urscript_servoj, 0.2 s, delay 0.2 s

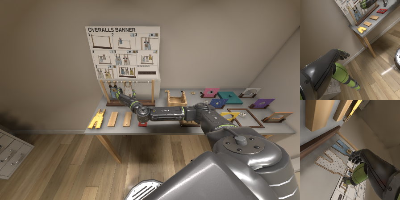R joints 46 41 -69 110 -33 -53 -6, 596 -159 156, 89 -46 4, 46 89 -7, 60, tips 15 9 124, 21 84 125, 4 84 125, -13 85 122, -28 87 109. L joints 137 107 -108 104 106 -89 -32, 328 483 239, 0 -1 -100, -81 58 -1, 96, tips 15 12 123, 21 -106 124, 4 -106 125, -13 -107 122, -28 -104 102. Torso joints 440. Base. Head -30 44. Camera 93 -39 563, 62 -36 -69, -49 -87 0
servoj([0.7943, 0.7227, -1.2076, 1.9236, -0.5692, -0.9213, -0.1064]) # right
rq_move(95) # right
set_thumb([0.015, 0.009, 0.124]) # right
set_index([0.021, 0.084, 0.125]) # right
set_middle([0.004, 0.084, 0.125]) # right
set_ring([-0.013, 0.085, 0.122]) # right
set_little([-0.028, 0.087, 0.109]) # right
servoj([2.3891, 1.8608, -1.8814, 1.8199, 1.8504, -1.5451, -0.5561]) # left
rq_move(0) # left
set_thumb([0.015, 0.012, 0.123]) # left
set_index([0.021, -0.106, 0.124]) # left
set_middle([0.004, -0.106, 0.125]) # left
set_ring([-0.013, -0.107, 0.122]) # left
set_little([-0.028, -0.104, 0.102]) # left
set_torso([0.440])
set_base([0.000, 0.000, 0.0000])
set_head([-0.5166, 0.7674])

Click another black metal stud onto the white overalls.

servoj([0.7947, 0.7185, -1.2080, 1.9240, -0.5681, -0.9244, -0.1092]) # right
set_base([0.000, 0.000, 0.0004])
